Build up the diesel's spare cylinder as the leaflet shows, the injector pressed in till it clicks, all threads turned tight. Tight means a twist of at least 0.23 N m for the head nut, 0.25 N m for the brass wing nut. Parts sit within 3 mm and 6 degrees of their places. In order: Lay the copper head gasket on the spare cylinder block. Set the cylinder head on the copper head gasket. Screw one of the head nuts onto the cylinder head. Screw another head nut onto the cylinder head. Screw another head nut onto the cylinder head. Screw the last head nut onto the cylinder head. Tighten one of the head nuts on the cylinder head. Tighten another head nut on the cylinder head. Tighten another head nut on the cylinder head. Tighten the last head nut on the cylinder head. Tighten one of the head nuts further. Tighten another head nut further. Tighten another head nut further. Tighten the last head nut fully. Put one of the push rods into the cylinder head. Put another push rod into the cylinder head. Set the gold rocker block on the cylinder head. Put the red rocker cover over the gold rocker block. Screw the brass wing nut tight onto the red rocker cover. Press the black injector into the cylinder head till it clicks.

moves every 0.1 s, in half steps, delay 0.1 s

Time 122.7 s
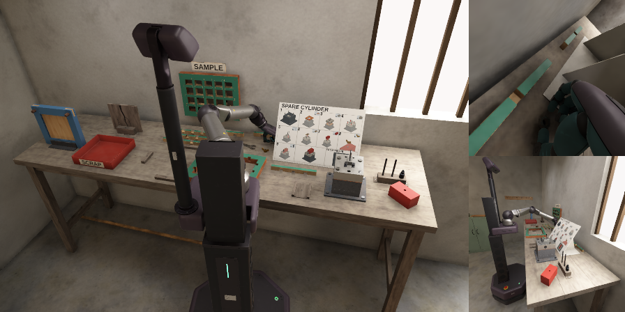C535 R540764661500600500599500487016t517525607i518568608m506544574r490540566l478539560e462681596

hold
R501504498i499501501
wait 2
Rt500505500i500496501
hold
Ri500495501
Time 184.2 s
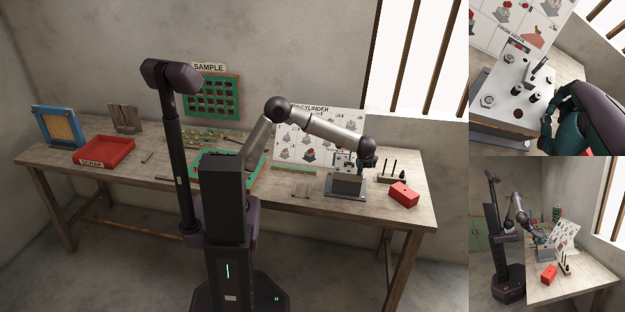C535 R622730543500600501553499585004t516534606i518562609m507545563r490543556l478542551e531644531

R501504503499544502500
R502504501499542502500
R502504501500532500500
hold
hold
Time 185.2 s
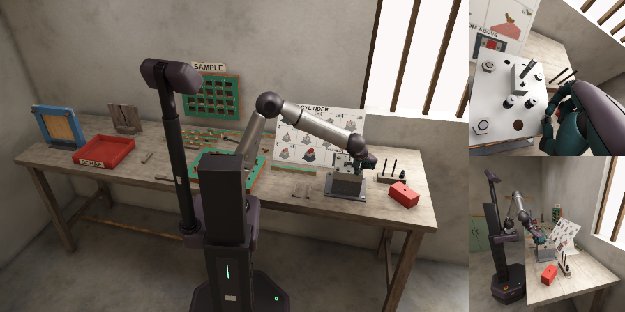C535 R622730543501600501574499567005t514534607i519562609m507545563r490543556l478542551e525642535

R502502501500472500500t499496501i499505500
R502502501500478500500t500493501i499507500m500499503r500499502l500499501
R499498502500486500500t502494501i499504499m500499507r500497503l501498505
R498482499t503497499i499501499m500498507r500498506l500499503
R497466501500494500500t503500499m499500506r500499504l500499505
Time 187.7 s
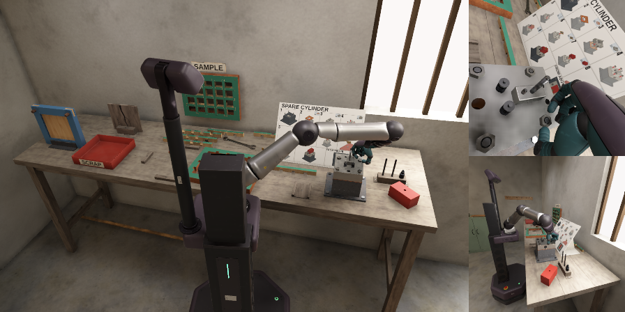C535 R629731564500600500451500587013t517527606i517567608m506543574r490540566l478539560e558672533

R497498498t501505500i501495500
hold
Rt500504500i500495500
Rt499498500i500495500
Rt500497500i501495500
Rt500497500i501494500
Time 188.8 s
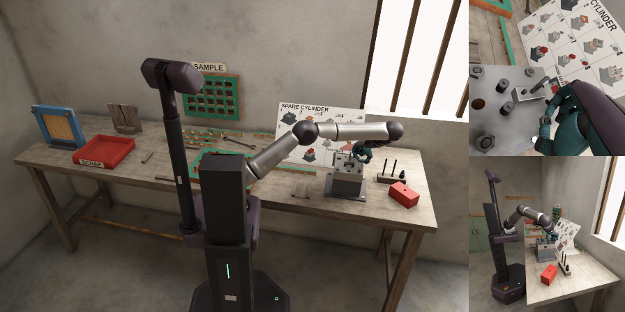C535 R629731564500600500451500587004t518531606i519559609m506543572r490540564l479539557e558672533

R498500499500514500500m500500497r500500497
R497500501500530500500i508469472m500500497r500500497l500500498
R497502501501540498500m500500497r500500497l500500498
R497502501501544498500
R499502502500544500500m500500497r500501497l500501498
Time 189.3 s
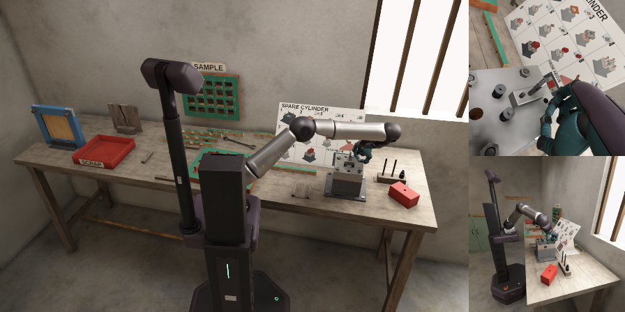C535 R628731563500600500466500594003t516534607i518561609m506544567r490540559l479540554e555668533

R500502500502546501500
R500502500500546500500
R500502500500544500500m500501498r499501499l500501499
R499502502500532500500
hold
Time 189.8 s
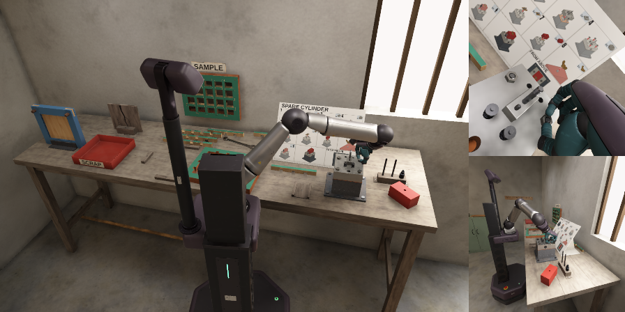C535 R628731563500600500498500600003t515534607i518561609m506544563r490541557l478541552e548659534

Rr500502499
hold
hold
R499502502498514499500
R499502502498526499500
R500502500500538500500e470478515
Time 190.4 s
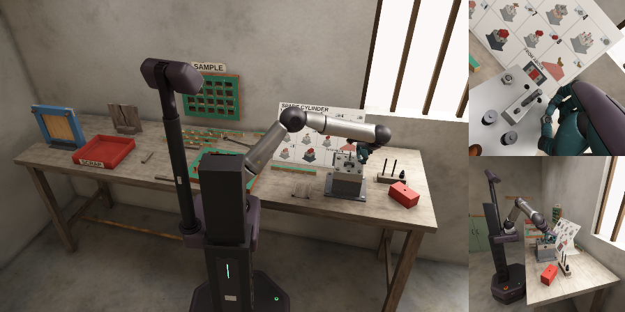C535 R628731563500600500505500600004t515534607i518561609m506545563r490543556l478542551e546657534

R500502500500540500500
R500502500500542500500
R502502501500542500500
R502502501500542500500
R503502499500540500500
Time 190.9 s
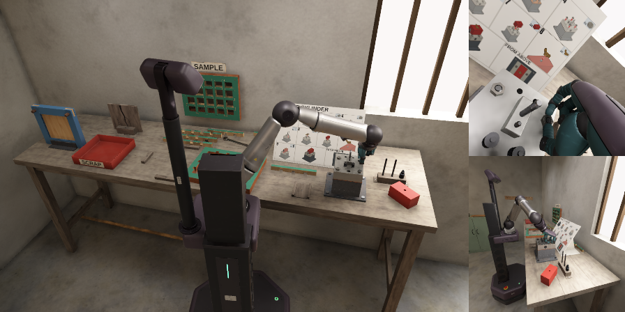C535 R628730563500600501532500595004t513534607i519562609m506545563r490543556l478542551e540653537

R503502499498530499500
hold
Rt512529476i508467471
hold
hold
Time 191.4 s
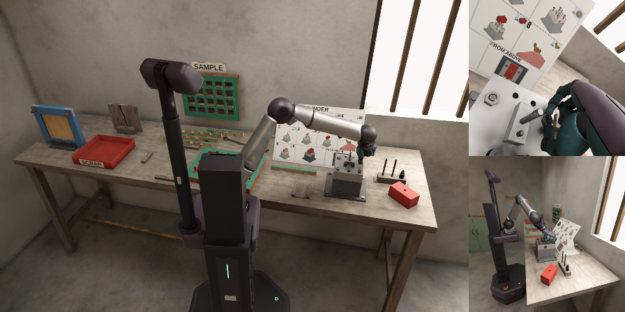C535 R628730563500600500546500589004t512534607i519562609m506545563r490543556l478542551e536650539

R504502500501492498500t507517490i503480488
R504502500501480498500t499500500i500499500
R504502500500474500500t499498500i500502500
R503502499500474500500t499496501i500505500
R500500500500480500500t501493501i499508500m500499503r500499502l500499501
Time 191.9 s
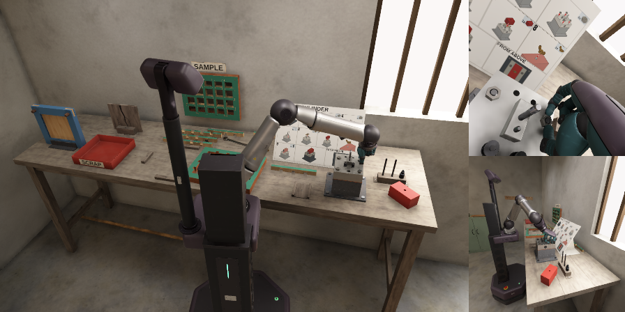C535 R629731563500600500536500593006t511532607i519562609m506545563r490543556l478542551e538651537

R497496501500486500500t504493501i499505499m500500506r500497503l500498504
R497482501500492500500t505497499i499503499m500500506r500499505l500499503
R497464498500496500500i499500499m500500506r500499503l501499506
R494436499501496498500t502501499m500499505r500500502
R486414501499490497500i500499499m500500504r500500502l501499504
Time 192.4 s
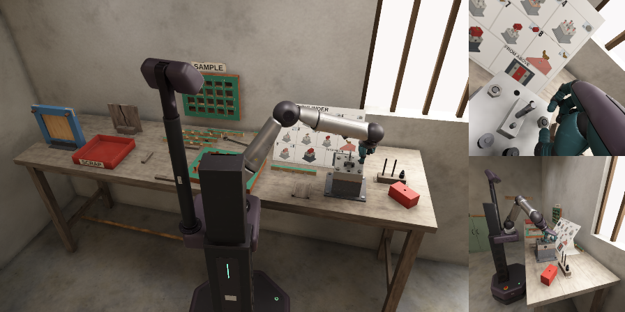C535 R629727564500600500528500596015t516526607i517568608m506544571r490541561l478539557e540652536

R467402508498476492500i500499500r500500502
R449402516497460489500m500500501r500500502e461470495
R429424521499444486500r500500502
R422452521500436484500r500500502
R418490524501434482500r500500502
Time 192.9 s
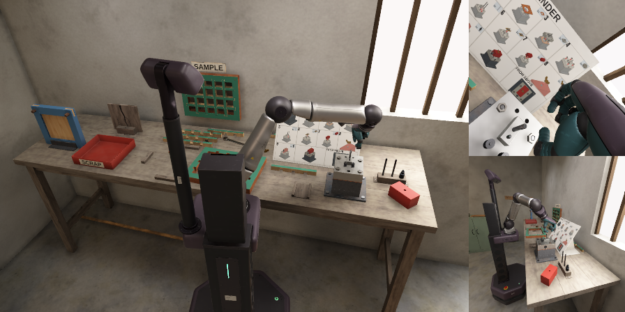C535 R620709566507600500503500600013t517527607i517567608m506543574r490541564l479539560e533647535

R424524522503438483500
R440566518503452488500r500499501
R462594510502468492500
R481598505
R493584500
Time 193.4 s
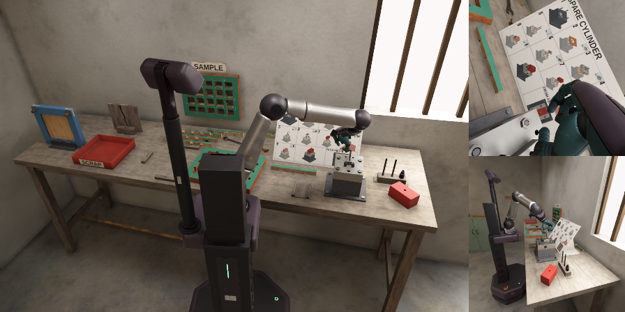C535 R608719570516598506466500594013t517527607i517567608m506543574r490540566l479539560e528643533

R497562498500498500500
R497542498
R498522499
hold
hold
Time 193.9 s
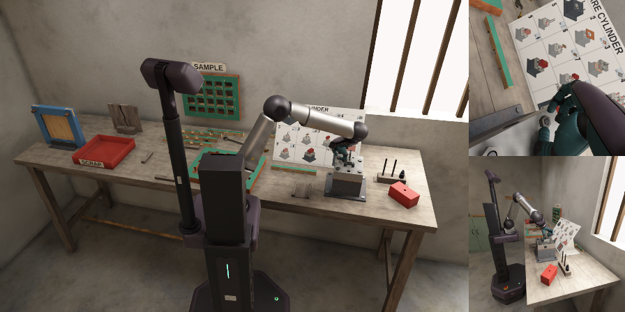C535 R607730571516598506465500594013t517527607i517567608m506543574r490540566l479539560e531645534

hold
Rt500505500i501495500
hold
Ri501495500
Rt499497500i500495500
Rt500497500i500495500
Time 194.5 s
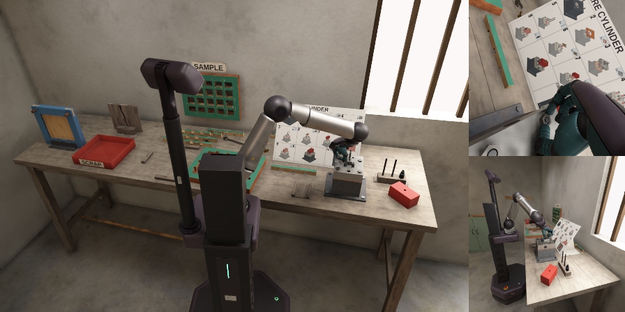C535 R607731570516598506465500594006t518531607i518562608m506543574r490540566l479539560e532646534

Ri500497500
Rt501512494i502489493m500500499r500501499l500500499
Rt503524487i505480485m500500497r500500497l500500497
R498500496500502500500t503525486i505478483m500500497l501500497
R497500498500512500500t501520490i504481486m500500497r500500497l501501497
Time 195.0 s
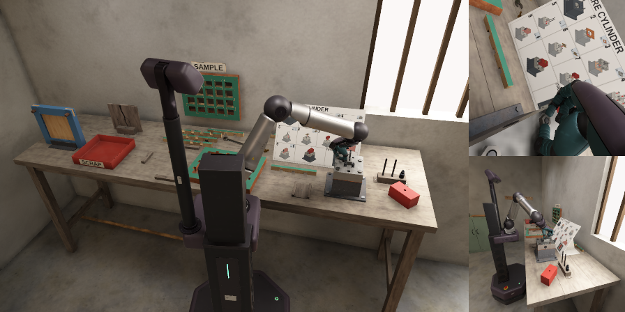C535 R608730571517598506465500594005t519531606i518559608m506543572r490540564l479539558e532646534

R497500498500522500500t500516491i504483487m500500497r500500497l501501497
R497500498500528500500t500519489i504480485m500500497r500500497
R497502498500532500500t501522486i505477481m500500497r500500497l500500498e473488507
R496502500500534500500t501525484i506475479m500500497r500501497l500500498
R496502500500532500500t502527481i507473475m500500497l500500498
